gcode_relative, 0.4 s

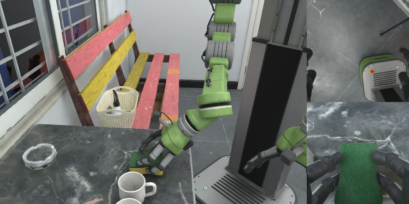R 609 -35 780, 49 -48 -73, -70 -71 0, 40, tips 18 -28 146, 18 28 146, -18 28 147, -18 -28 147. L 502 288 853, 10 -12 -99, -13 -99 11, 126, tips 18 74 147, 18 -74 147, -18 -74 147, -18 74 147. Camera 944 390 1257, -57 -67 -47, -76 65 0

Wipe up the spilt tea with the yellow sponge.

T1 G91 G1 X-25.7 Y-26.0 Z-7.3 A0.0 B0.0 C0.0 S40.3
T1 M100 (middle) 0.0 -1.2 -1.2
T1 M100 (ring) 0.0 0.7 -1.0
